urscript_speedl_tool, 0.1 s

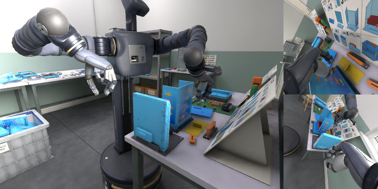R -134 129 459, 0 100 0, 95 0 31, 16, tips 15 32 124, 23 62 125, 6 63 125, -10 40 66, -21 39 59. L 276 216 639, -8 98 19, -87 3 -50, 18, tips 15 -31 124, 24 -63 126, 7 -64 125, -10 -40 66, -21 -39 60. Base. Camera 381, 0 30 96, 100 1 0

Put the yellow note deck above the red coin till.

speedl(in_tool([0.000, 0.000, 0.000, 0.00, 0.00, 0.00]), a=5) # right
rq_move(213) # right
set_thumb([0.000, 0.000, 0.000]) # right
set_index([0.000, 0.000, 0.000]) # right
set_middle([0.000, 0.000, 0.000]) # right
set_ring([0.000, 0.000, 0.000]) # right
set_little([0.000, 0.000, 0.000]) # right
speedl(in_tool([0.051, -0.029, 0.227, -0.29, -0.14, -0.61]), a=5) # left
rq_move(207) # left
set_thumb([0.000, 0.000, 0.000]) # left
set_index([0.000, 0.000, 0.000]) # left
set_middle([0.000, 0.000, 0.000]) # left
set_ring([0.000, 0.000, 0.000]) # left
set_little([0.000, 0.000, 0.000]) # left
set_base([0.000, 0.000, 0.00])
